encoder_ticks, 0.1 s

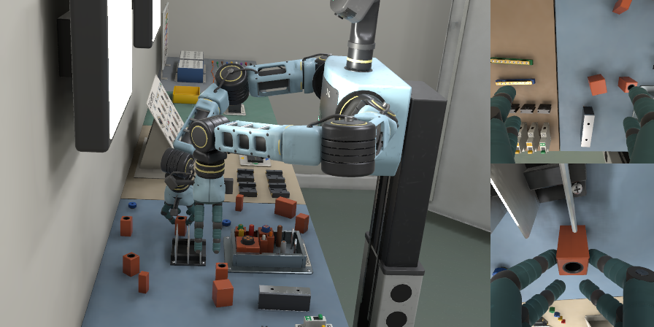R joints 84 8 -121 71 -92 83 -106, 472 -125 931, -7 -43 -90, 99 -15 0, 25, tips 19 -20 132, 19 21 132, -19 15 131, -19 -15 131. L joints 119 71 -123 119 -85 81 -45, 409 296 1101, 0 0 -100, 0 -100 0, 112, tips 19 66 131, 19 -66 131, -19 -66 131, -19 66 131. Torso joints 842. Base. Camera 436 1490 1722, -8 -93 -36, -100 6 6
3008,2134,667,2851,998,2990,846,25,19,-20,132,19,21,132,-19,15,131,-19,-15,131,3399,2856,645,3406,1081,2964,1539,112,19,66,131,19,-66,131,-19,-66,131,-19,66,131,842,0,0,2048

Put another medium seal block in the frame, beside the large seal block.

3007,2134,667,2850,997,2990,846,8,19,-6,125,19,-3,120,-19,-2,122,-19,2,121,3399,2856,645,3406,1081,2964,1539,112,19,66,131,19,-66,131,-19,-66,131,-19,66,131,842,0,0,2048
